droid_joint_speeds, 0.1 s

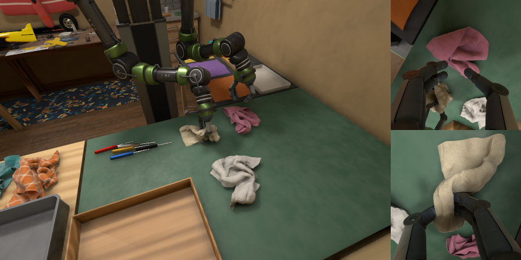R joints -49 15 82 -31 -73 -126, 462 139 48, -1 0 -100, -100 4 1, 0, tips 0 -19 143, 12 -4 143, -12 -6 144. L joints 16 -15 128 -13 -76 -162, 399 339 127, 0 0 -100, 81 58 0, 30, tips 0 24 146, 12 -23 146, -12 -23 147. Torso joints 658. Base. Camera 985 -63 600, -69 21 -70, 32 95 -4

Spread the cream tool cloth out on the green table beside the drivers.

[0.10, 0.05, -0.20, 0.01, 0.18, -0.01, 1.00, 0.000, 0.000, 0.000, 0.000, 0.000, 0.000, 0.000, 0.000, 0.000, -0.05, -0.04, 0.03, -0.03, 0.00, 0.04, 0.76, 0.000, 0.000, 0.000, 0.000, 0.000, 0.000, 0.000, 0.000, 0.000, 0.000, 0.000, 0.000, 0.00]
